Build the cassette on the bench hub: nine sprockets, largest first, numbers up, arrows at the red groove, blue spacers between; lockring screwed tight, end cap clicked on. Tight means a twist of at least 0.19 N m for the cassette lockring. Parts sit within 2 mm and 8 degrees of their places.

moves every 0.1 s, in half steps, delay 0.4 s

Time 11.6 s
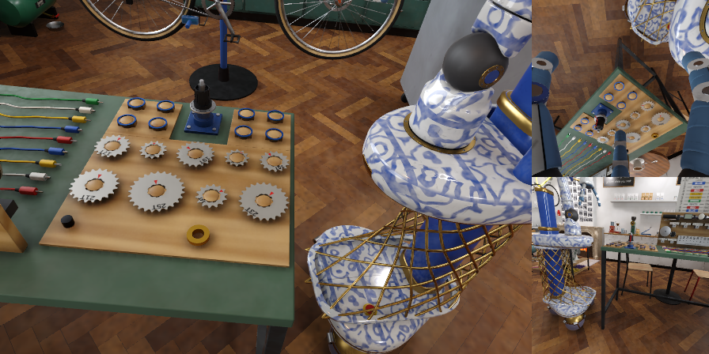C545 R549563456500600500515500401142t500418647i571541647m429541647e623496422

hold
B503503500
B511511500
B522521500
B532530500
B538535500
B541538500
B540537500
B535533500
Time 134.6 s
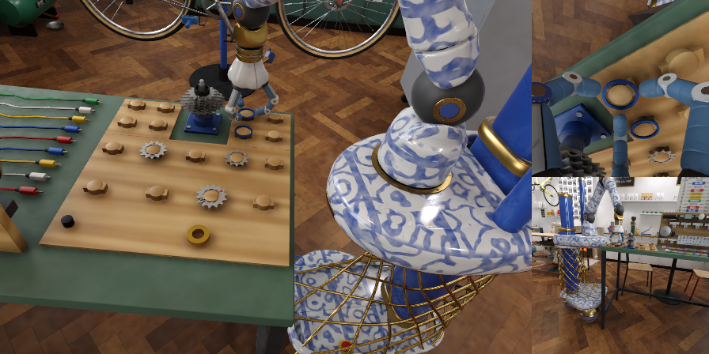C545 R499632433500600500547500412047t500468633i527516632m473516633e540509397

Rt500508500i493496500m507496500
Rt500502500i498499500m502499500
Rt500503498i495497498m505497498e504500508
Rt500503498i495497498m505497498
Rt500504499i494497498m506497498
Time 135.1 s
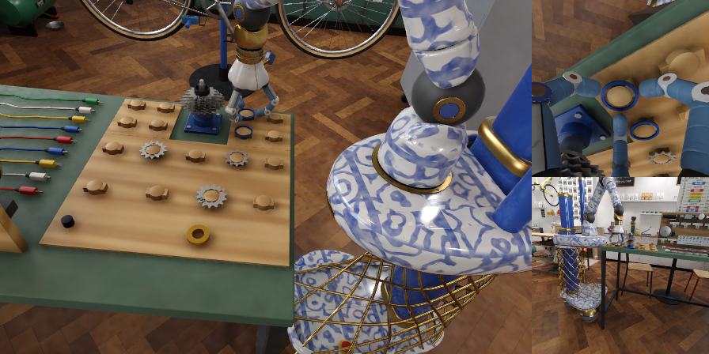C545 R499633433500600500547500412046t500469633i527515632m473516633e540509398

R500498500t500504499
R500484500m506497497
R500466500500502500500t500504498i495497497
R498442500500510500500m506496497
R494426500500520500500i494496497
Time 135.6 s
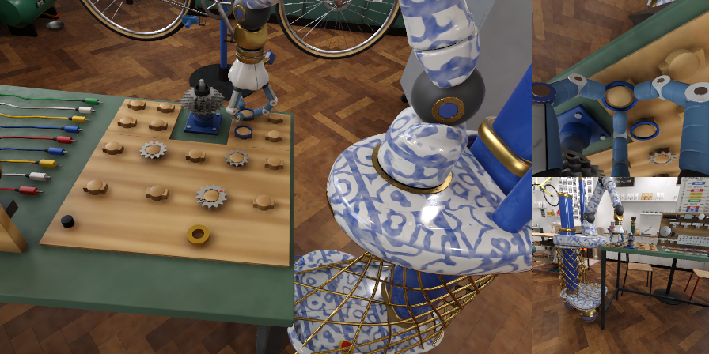C545 R499633433500600500547500412036t500473632i522513632m478513632e541509398

R482416496498532498500t500505498
R466416490498540498500t500505497i493496496m507496496
R442430484500544498500
R426448478500544500500
R418470476498540500500
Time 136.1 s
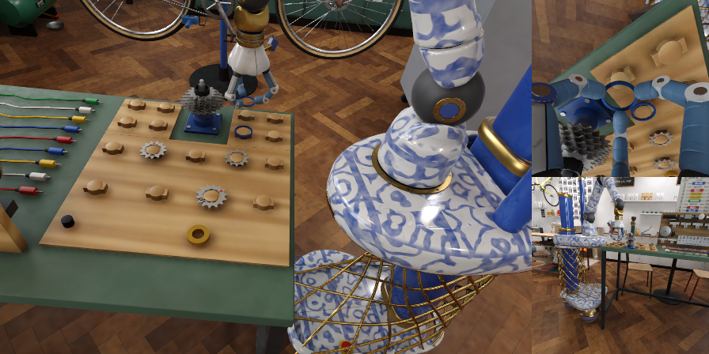C545 R499621433499600501540501408036t500473633i522513632m478513632e547505395

R420486476498532500500
R436496482500518500500
R456500486
R480502494
R494500498
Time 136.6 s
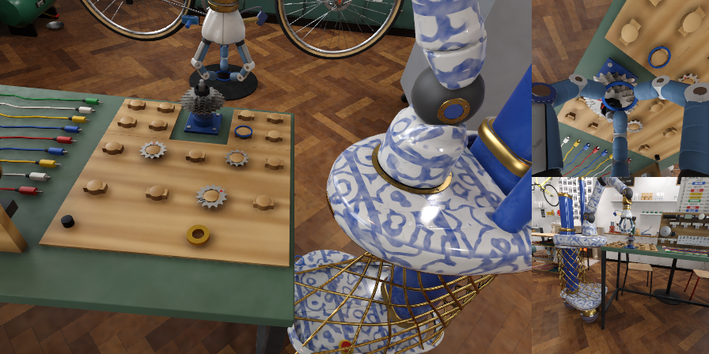C545 R484605429500600500504500400036t500473632i522513632m478513632e545505391

hold
R500500500
R500502500
R500510498502500496500
R500518498504500490500
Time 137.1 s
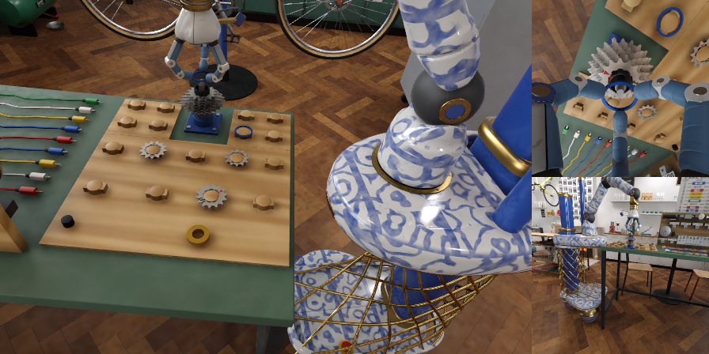C545 R474605426500600500495500400036t500473632i522513632m478513632e539509390

R496524496508500484500
R494524498510500480500
R496520498510500482500
R498514500508500486500
R502506500
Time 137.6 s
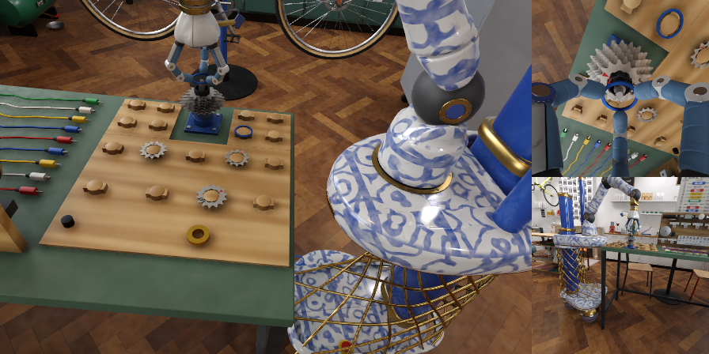C545 R474607426503600501496502400036t500473632i522513632m478513632e537510390

R502504500502500498500
R504502502
R506500502
R506500502494500510500
R504500502490500520500
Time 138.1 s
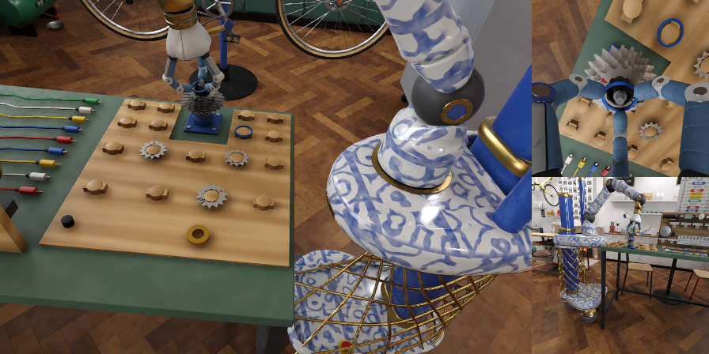C545 R473611426517598508496509400036t500473632i522513632m478513632e529516387

R502500502488500524500
R502504500488500520500
R500510500492500512500
R500516500
hold
